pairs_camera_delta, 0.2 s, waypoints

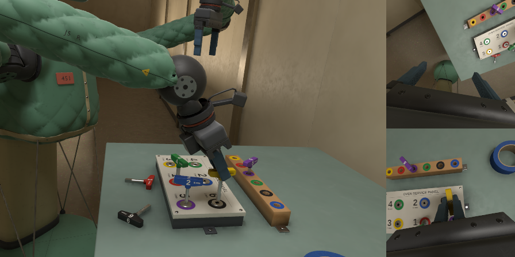R 58 87 622, 38 82 43, 35 31 -88, 12. L 38 -241 959, -11 95 29, -43 22 -88, 110. Camera 361, 11 -95 -28

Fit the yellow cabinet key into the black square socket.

R: position x=-1 y=+2 z=+0 grip=-12 | L: position x=+0 y=+0 z=+0 rotation rx=-0.1 ry=+0.0 rz=+0.0
